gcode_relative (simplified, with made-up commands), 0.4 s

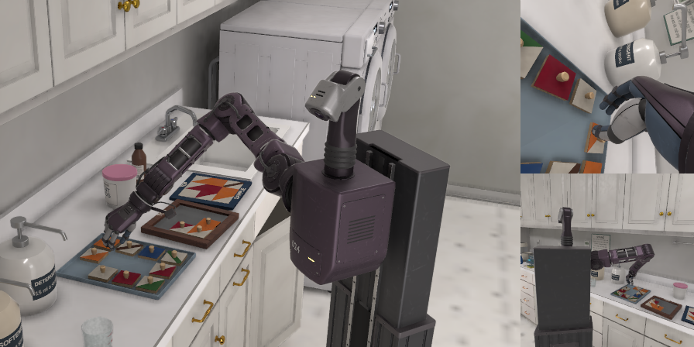R 370 -507 934, 14 -38 -91, 94 35 0, 25, tips 13 21 105, 20 58 106, 6 58 105, -8 34 55, -18 33 50. Base. Camera 879 1100 1865, -46 -79 -40, -87 49 4

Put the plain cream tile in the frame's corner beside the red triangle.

G91 G1 X36.5 Y15.9 Z-17.2 A-0.7 B0.0 C7.7 S24.4
